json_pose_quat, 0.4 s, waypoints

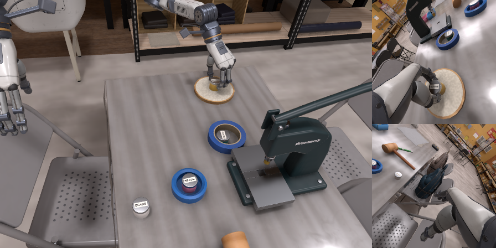R 531 3 218, 0 0 -100, 100 0 0, 96, tips 15 -12 123, 21 106 124, 4 106 125, -13 107 122, -28 104 102. L 301 524 41, 0 0 -100, -90 -43 0, 30, tips 14 -23 124, 23 -70 125, 6 -68 125, -10 -42 56, -22 -42 51. Camera 1001 202 628, -65 21 -73, 24 97 7
{"right": {"position": [0.531, 0.003, 0.218], "rotation": [0.000, 0.707, 0.707, 0.000], "gripper": 0.096, "thumb": [0.015, -0.012, 0.123], "index": [0.021, 0.106, 0.124], "middle": [0.004, 0.106, 0.125], "ring": [-0.013, 0.107, 0.122], "little": [-0.028, 0.104, 0.102]}, "left": {"position": [0.301, 0.524, 0.041], "rotation": [0.000, -0.845, 0.534, -0.001], "gripper": 0.030, "thumb": [0.014, -0.023, 0.124], "index": [0.023, -0.070, 0.125], "middle": [0.006, -0.068, 0.125], "ring": [-0.010, -0.042, 0.056], "little": [-0.022, -0.042, 0.051]}}

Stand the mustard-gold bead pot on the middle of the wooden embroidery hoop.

{"right": {"position": [0.531, 0.002, 0.218]}, "left": {"position": [0.301, 0.524, 0.039], "rotation": [0.001, -0.846, 0.533, 0.000], "gripper": 0.029, "thumb": [0.015, -0.022, 0.124], "ring": [-0.010, -0.043, 0.056], "little": [-0.021, -0.041, 0.053]}}
